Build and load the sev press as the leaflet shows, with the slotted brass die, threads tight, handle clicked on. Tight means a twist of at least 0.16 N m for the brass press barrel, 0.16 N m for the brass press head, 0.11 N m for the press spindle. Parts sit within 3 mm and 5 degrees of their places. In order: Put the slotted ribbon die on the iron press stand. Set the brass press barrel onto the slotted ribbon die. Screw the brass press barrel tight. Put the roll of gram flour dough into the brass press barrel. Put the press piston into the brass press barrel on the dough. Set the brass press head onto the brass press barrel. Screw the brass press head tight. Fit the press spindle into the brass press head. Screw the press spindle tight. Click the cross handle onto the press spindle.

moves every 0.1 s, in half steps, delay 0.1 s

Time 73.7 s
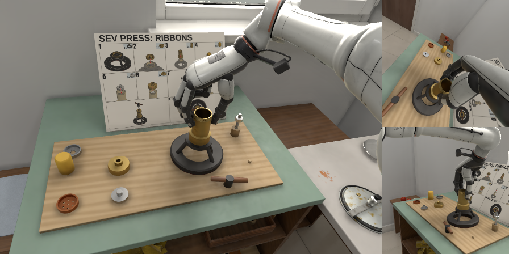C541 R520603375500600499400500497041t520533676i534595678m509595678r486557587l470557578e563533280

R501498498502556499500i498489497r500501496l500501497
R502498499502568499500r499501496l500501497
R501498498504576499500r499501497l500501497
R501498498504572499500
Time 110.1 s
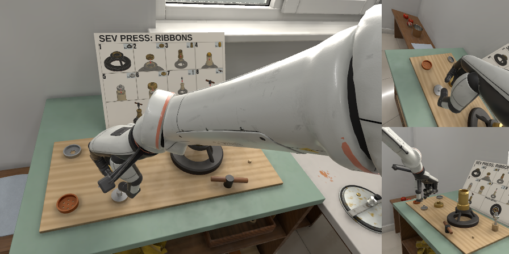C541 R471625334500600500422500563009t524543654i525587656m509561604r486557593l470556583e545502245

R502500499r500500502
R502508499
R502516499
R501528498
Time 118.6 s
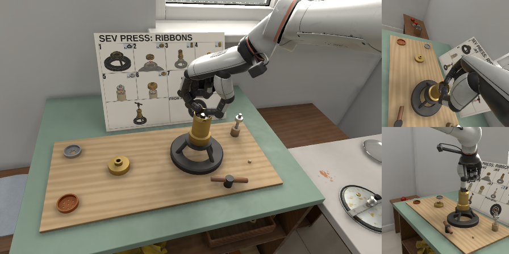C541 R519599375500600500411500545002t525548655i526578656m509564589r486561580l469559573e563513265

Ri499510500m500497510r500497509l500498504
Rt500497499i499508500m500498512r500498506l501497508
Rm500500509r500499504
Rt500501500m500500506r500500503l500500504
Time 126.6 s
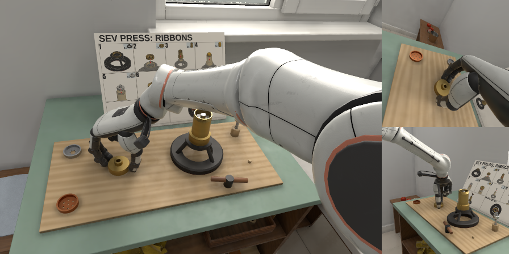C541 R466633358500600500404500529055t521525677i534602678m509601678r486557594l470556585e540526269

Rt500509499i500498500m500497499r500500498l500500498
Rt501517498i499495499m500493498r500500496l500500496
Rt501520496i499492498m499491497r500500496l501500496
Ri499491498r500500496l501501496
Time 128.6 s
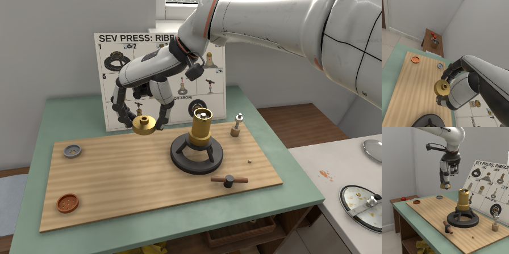C541 R485597364499600501401499516051t521527677i534600678m508599678r485561579l469559572e550517266

R575464522498492499500
R585478525498490499500
R592490529499490498500
R589496528500492500500
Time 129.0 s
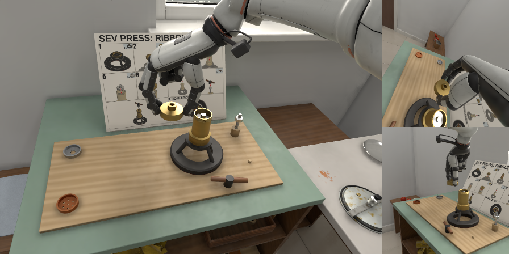C541 R502591369500600500400500509051t521527677i534600678m508599678r485561579l469559572e556519270

R581498522498492501500
R568498518498494499500
R545498512
R529498508499498498500
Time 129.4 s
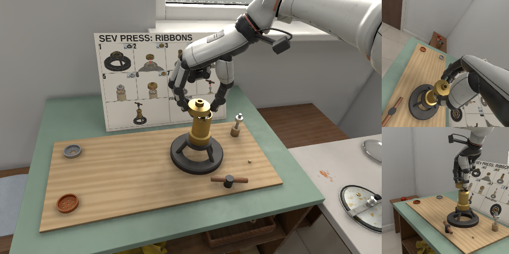C541 R518590374499600500400499504051t521527677i534600678m508599678r485561579l469559572e562524275

R516498504
R504498499
hold
hold
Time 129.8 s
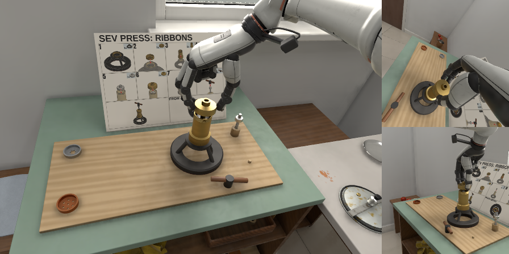C541 R520591375500600500400500503051t521527677i534600678m508599678r485561579l469559572e564526276

hold
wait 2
R499502498
R498510499
R497518497
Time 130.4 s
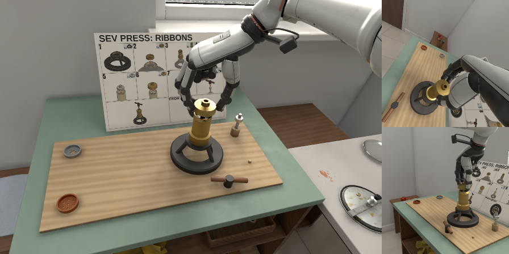C541 R520591375500600500400500503051t521527677i534600678m508599678r485561579l469559572e564527276

R499520496
R501514498
R501508498
hold
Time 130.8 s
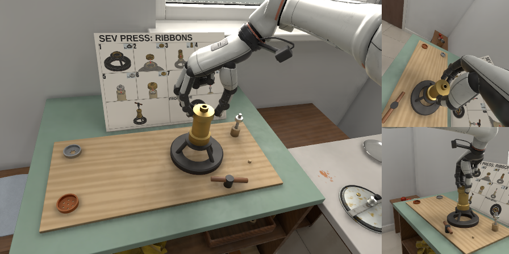C541 R520595375500600500400500503051t521527677i534600678m508599678r485561579l469559572e564527277

R499502498
hold
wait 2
R501502498500526500500
R501500498500554500500
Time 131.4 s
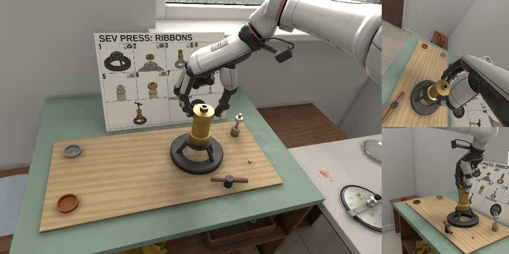C541 R520596375500600500400500506051t521527677i534600678m508599678r485561579l469559572e564527277

R501500498502566499500
R502500499502570499500t503520496i498490498m501491497
R501500498502574499500
R501500498504566499500
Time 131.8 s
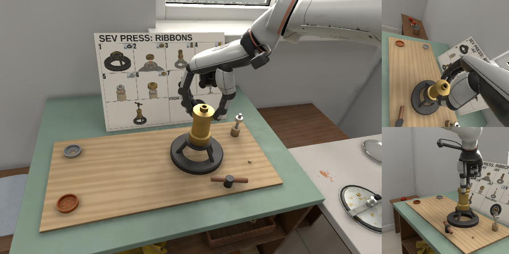C541 R520596375500600499415501553051t521527677i534600678m509599678r485561579l469559572e564512264

R499500498504556499500
R499500498502552499500
R499500498501550498500
R501500496501546498500
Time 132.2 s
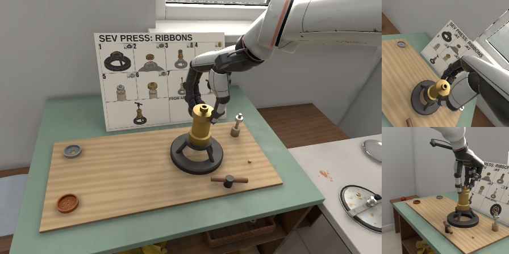C541 R520596375499600499446500584051t521527676i534599678m509599678r485561579l469559572e562504254

R499500496501544498500
R499500496501546498500
R499500496501544498500
R499500498501544498500t504520497
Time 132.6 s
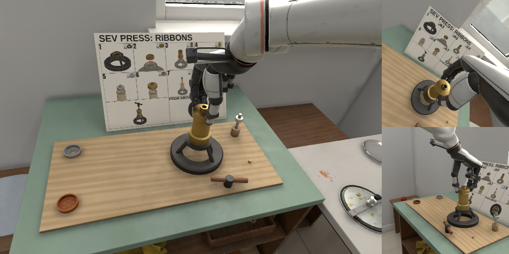C541 R520595375499600499477500597051t520527676i534599678m509599678r485561579l469559572e559501250

R499500498501548498500
R499500496501550498500
R499500498501550496500
R499500498501562496500
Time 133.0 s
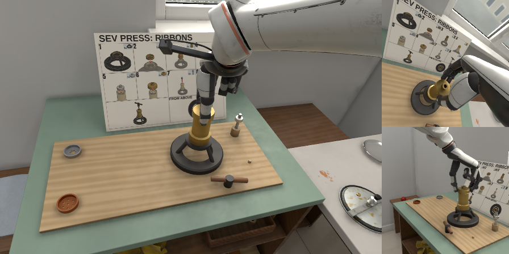C541 R521596375499600500512500599051t521527676i534600678m509599678r485561579l469559572e556501248

R499500498499578498500
R499498498499584498500
R498498499501584496500
R498498499501580496500
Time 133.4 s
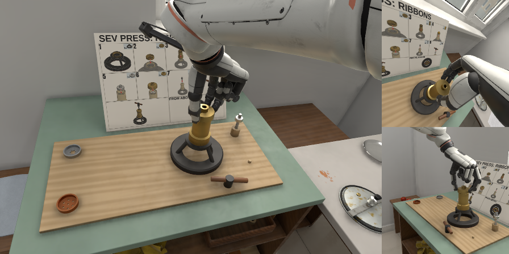C541 R521596375498600500564501576051t521527677i534600678m509599678r485561579l469559572e548507254

R498498499499572496500
R499498498497564497500t505520497
R498500499499550498500
R498498499499522498500
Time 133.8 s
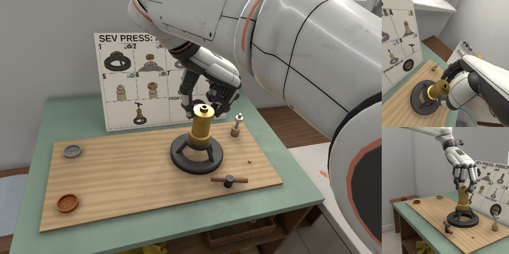C541 R521596375500600500594500534051t520528677i534600678m509600678r485561579l469559572e539522265

hold
hold
R500500500500500500500t503515498i498492499m500492498
Rt501505499i499497499m500497499
Rt500499500i500501500m500501500
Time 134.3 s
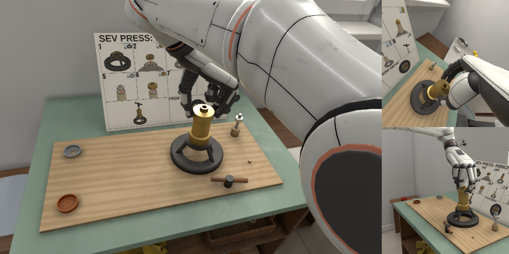C541 R521596375500600500596500528051t521528677i533601678m509600678r485561579l469559572e537526268

Rt500499500i500501500m500501500
Rt500498500i500502500m500502500
Rt500498500i500502500m500502500
Rt501495500i500507500m500507500r500499502l500499502
Rt501494500i500509500m500511499r501496504
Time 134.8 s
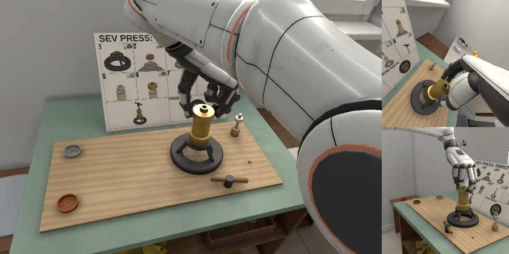C541 R520596375500600500596500528056t521526677i534603678m509603678r485561579l469559572e537527269

Rt501496500i500507500m500508500r500497509l501497507
Rt500499500m500503500r500499506l501498504
R501498498500496500500r500500504l501498508
R502498499500472500500r500500503
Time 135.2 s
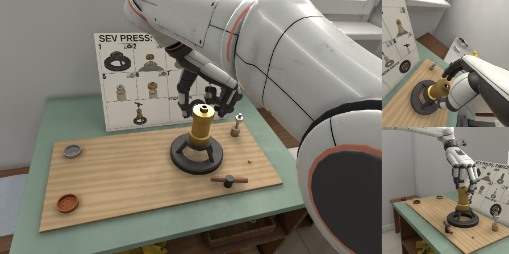C541 R520596375500600500596500529070t521520677i534611678m509613678r486557586l469557577e537527268

R502500499500446500500l501499506
R501498498501434502500r500500503
R499500498501426502500r500500503
R499500498501422502500r500500503
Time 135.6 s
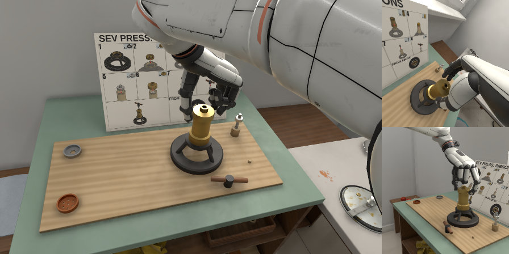C541 R520597375501600499581500559069t521521677i534612678m509612678r486557590l470555584e542515261

R501500498501418504500
R501498498503414503500
R503496497503426503500r500500501
R504494499502442506500
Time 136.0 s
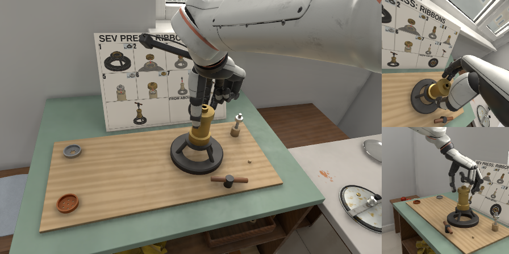C541 R520597375502600499531501595069t521521677i534612678m509612678r486557593l470555585e551504251

R502496499502450506500
R502496499501452504500
R502496499501454504500
R502496501501456504500
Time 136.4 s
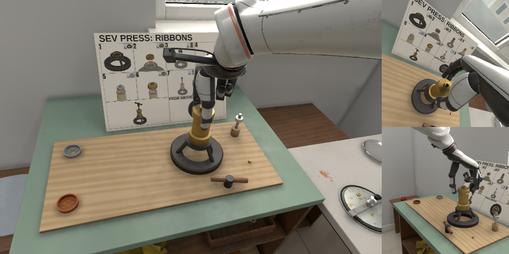C541 R520597375501600499491501600069t521521677i534612678m509612678r486557594l470555585e557501249

R504496499501456504500
R504498499501458504500
R502498499499456502500
R502498499499452502500
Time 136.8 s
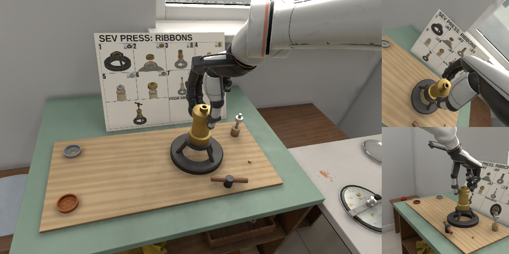C541 R520597375501600500459500591069t521521677i534612678m509612678r486557594l470555585e560502251

R500496500499448504500
R502496499499448504500
R502496499499440504500
R502498499499430504500
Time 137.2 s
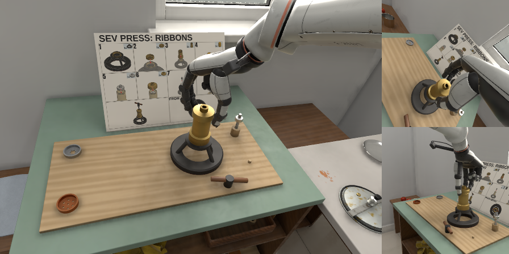C541 R520597375501600500428501569069t521521677i534612678m509612678r486557594l470555585e563506257

R502500499499428502500
R501500498499430502500
R501498498497434503500
R502498499496454501500
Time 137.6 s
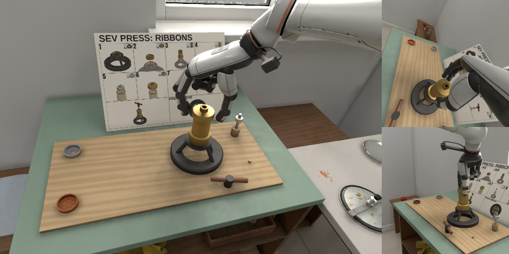C541 R520597375501600502403500523069t521521677i534612678m509612678r486557594l470555585e564518270

hold
hold
hold
Rt500502500i500498500m500498500
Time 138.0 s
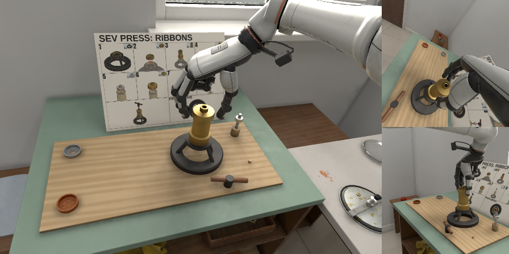C541 R520597375500600501400500503069t521521677i534612678m509612678r486557594l470555585e564526276

Rt500505500i500495500m500495500
Rt500505500i500495500m500494500
Rt500505500i500494500m500495500
Rt500504500i500494500m500494500
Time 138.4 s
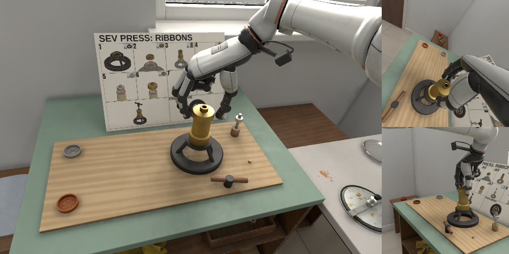C541 R520597375500600500400500503062t521525677i534608678m509608678r486557594l470555585e564527277

Rt500504500i500494500m500495500
Rt500499500i500494500m500494500
Rt500502499i500498499m500499499
Rt500510498i499496498m500496498r500500497l500501497
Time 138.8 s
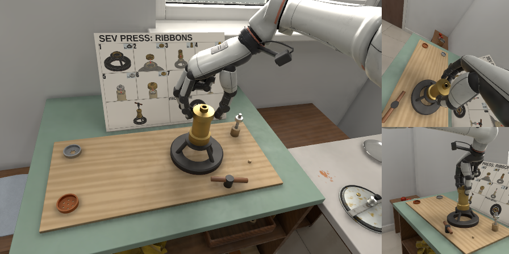C541 R520597375500600500400500503054t521526677i534602679m509602678r486557594l470555585e564527277

Rt501519497i499493498m500494497r500500496l501500496
Rt501520497i499491499m500492498r500500496l501501496
R499496498500522500500m500491498r500500496l501501496
R499496498500552500500i499490499r500500496l501501496
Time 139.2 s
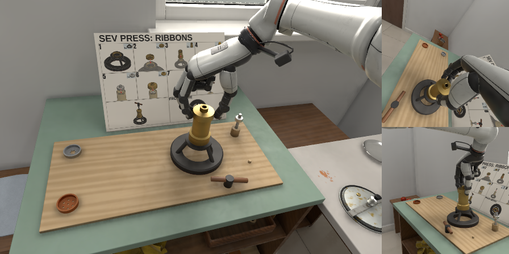C541 R520597375500600500400500504052t522529676i534602678m509602678r486557590l470556581e564527277

R499496496502568499500i499490498r500501496
R501498498502572499500r500501496l500501497
R501498498504574499500t503519497r499501496l500501497
R501496498504568499500
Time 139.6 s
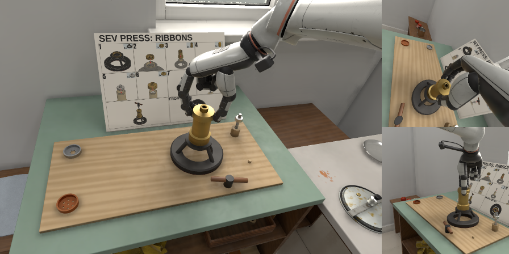C541 R520597375500600499409501540051t520528676i534601678m509602678r486557586l470557577e564513265

R499496496504558499500r499501497l500501497
R499498498501554498500
R499498496501550498500
R499498498503546497500i498491498r500502498l500501499
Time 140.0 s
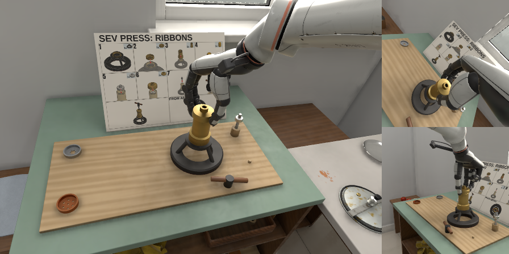C541 R520597375499600499442500582051t521528677i534601678m509602678r486558581l469558574e562504254

R499498496503544497500
R499498498501544498500
R499498498499544498500
R499498498501544496500
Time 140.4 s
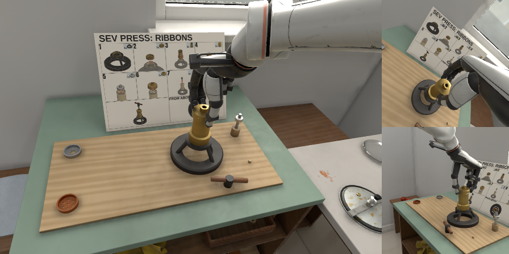C541 R520597375499600500469500595051t521529677i534601678m509602678r486560580l469559573e559501249

R499498498501546496500
R499498498501548496500
R499498498501550498500
R499498498501564498500
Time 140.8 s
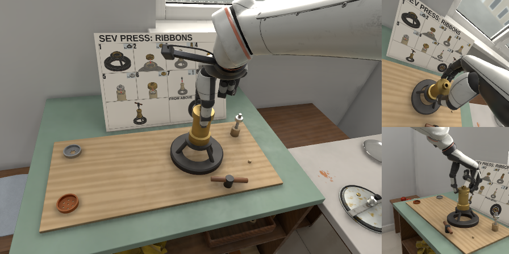C541 R520597375499600500508500600051t521529677i534601678m509602678r486560580l469559573e555502248

R499496498499578496500
R499496498499584496500
R499496498499584496500t504518496r500501499
R499496498499580496500
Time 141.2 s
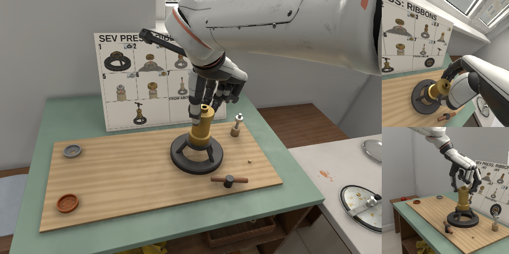C541 R520597375499600500558501581051t521529677i534601678m509602678r486560580l469559573e548507254

R498496499499572496500
R498496499499566496500
R499496498498550499500
R500496500498524501500
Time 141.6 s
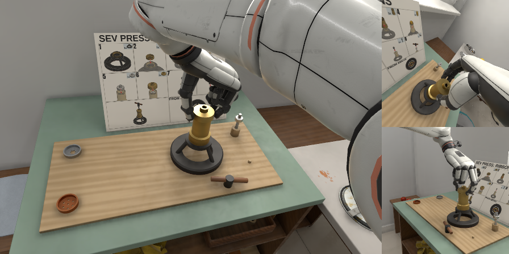C541 R520597375500600501592500538051t522529676i534602678m509602678r486561579l469559572e539521265

hold
R499496498
hold
Rt501509499i499495499m500495499
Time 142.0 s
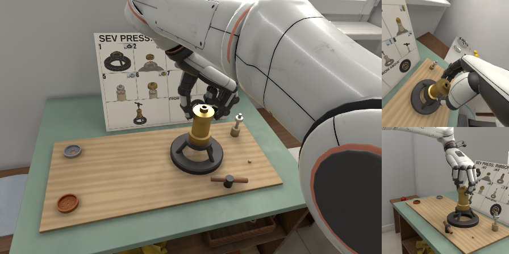C541 R520597375500600500596500529052t522529676i534602678m509602678r486561579l469559572e537526268

Rt499500500i500499500m500499500
Rt500499500i500501500m500501500
Rt500499500i500501500m500502500
Rt500498500i500502500m500502500
Rt500497500i500502500m500502500
Rt500493500i500508500m500508499r500498505l501497503
Rt500495500l500498504
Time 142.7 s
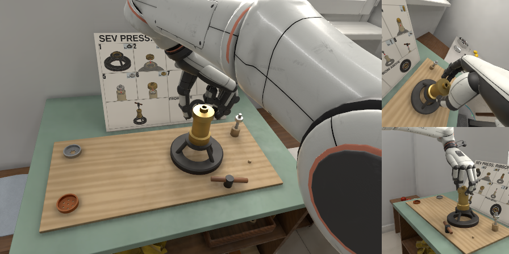C541 R520597375500600500596500529059t521525676i534605678m509606679r486561579l469559572e537526268

Rm500505499r500498510l501497508
Ri500501500m500501500r500499507l500500505
R502498499500486500500l501499503
R502498499500458500500r500500503l501500502
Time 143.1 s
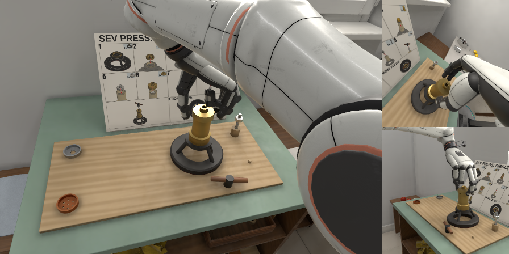C541 R520597375500600500595500530069t521521676i534612678m509612678r486558589l469556580e537526268

R503496497500440500500r500500503l501500502
R503496497501430502500l500500502
R501496498502424501500r500499502l500500503
R501496498502418501500r500499502
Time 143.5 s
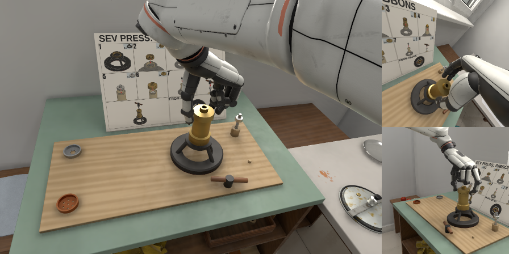C541 R520597375501600499577500564070t521521676i534612678m509612678r486558592l470556582e543514259

R501496498501414504500
R501496498501420504500l501499501
R504496499503432503500
R504496499501446504500
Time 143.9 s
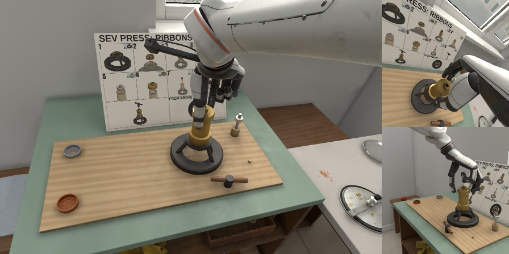C541 R520597375502600499519501598070t521521676i534612678m509612678r486557594l470556585e552503250

R504498499501452504500
R501496498501452504500
R501496498501454504500
R502496499501458504500
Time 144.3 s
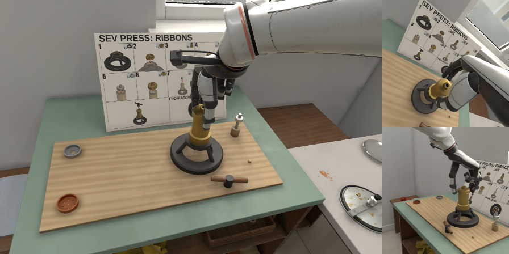C541 R520597375502600500481501598070t521521676i534612678m509612678r486557594l470555585e557501249

R504498499499458504500
R504498499499456504500
R502498499499454504500
R500496500501452504500
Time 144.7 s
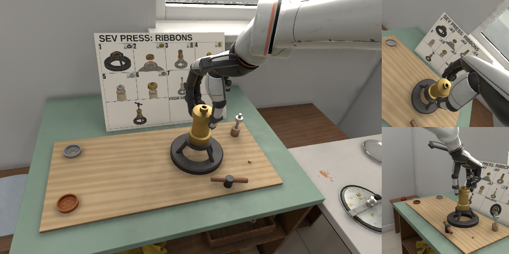C541 R520597375501600500451501587070t521521676i534612678m509612678r486557594l470555585e560502251

R502498499501450502500
R501498498499444502500
R501498498497436503500
R502498499497428505500
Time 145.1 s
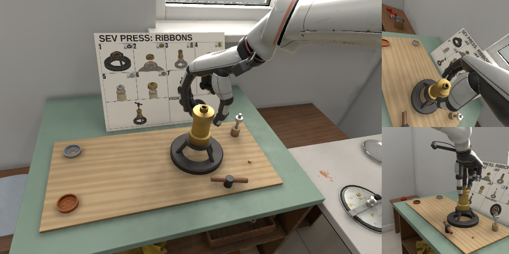C541 R520597375502600501424501565070t521521676i534612678m509612678r486557594l470555585e563507258

R502498499499426502500
R501500498499430502500
R501500498497442503500
R501500498496468501500
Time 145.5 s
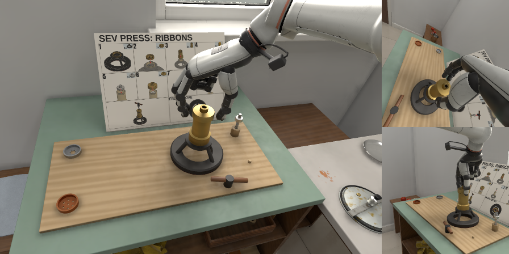C541 R520597375501600502401501517069t521521676i534612678m509612678r486557594l470555585e564520271

R501498498496492501500
hold
R501500498
hold
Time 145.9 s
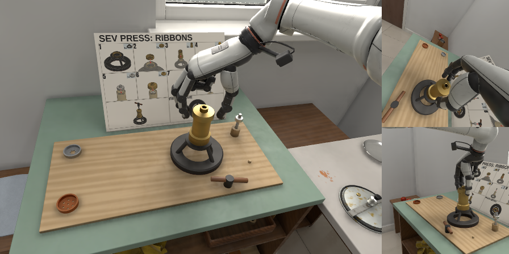C541 R520597375500600500400500503069t521521676i534612678m509612678r486557594l470555585e564526276

Rt500502500i500498500m500498500
Rt500505500i500495500m500495500
Ri500494500
Rt500504500i500494500m500495500
Rt500504500i500494500m500495500
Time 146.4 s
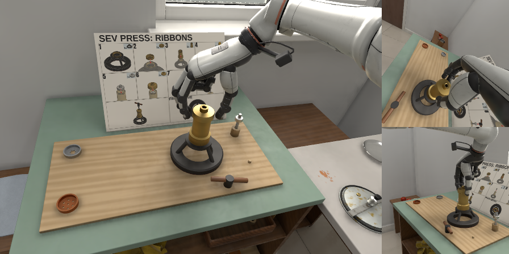C541 R520597375500600500400500503064t521524676i534609678m509609678r486557594l470555585e564527277

Ri500494500m500495500
Rt500499500i500494500m500495500
Ri500499500m500495500
Rt500503500i499497499m500499500
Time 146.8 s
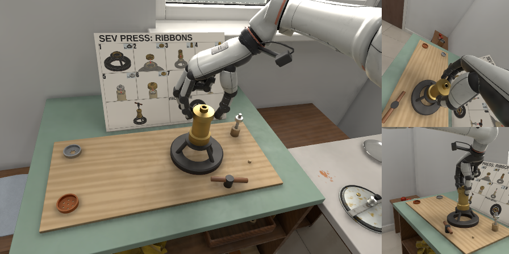C541 R520597375500600500400500503055t521526677i534602679m509603678r486557594l470555585e564527277

Rt501512499i499494499m500498499r500501497l500501497
Rt501519497i499491498m500495498r500500496l501500496
Rt501520496i499489498m500492497r500500496l501501496
R499498498500502500500t501520496i499488497m500491497r500500496l501501496
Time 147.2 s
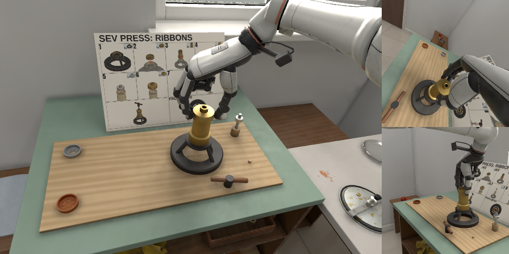C541 R520597375500600500400500503052t521528677i534602678m509602678r486557592l470556582e564527277

R499498498500524500500r500500496l501501496
R499498498502550499500r500500496
R499498498502564499500r499501496l500501497
R501498498502572499500i498489498r499501496l500500497
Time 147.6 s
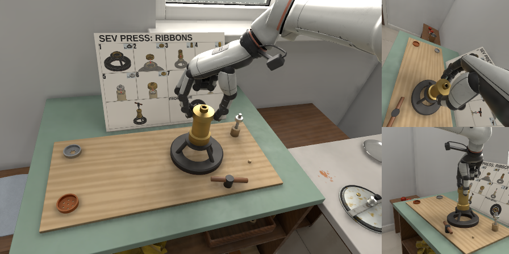C541 R520597375500600499404500527051t521528676i534601678m509601677r487557586l471557578e564520271

R501498498502576499500r499501496l500501497
R501498498504568499500t503520496r500501496l500501497
R499498498503556497500
R499498498501552498500
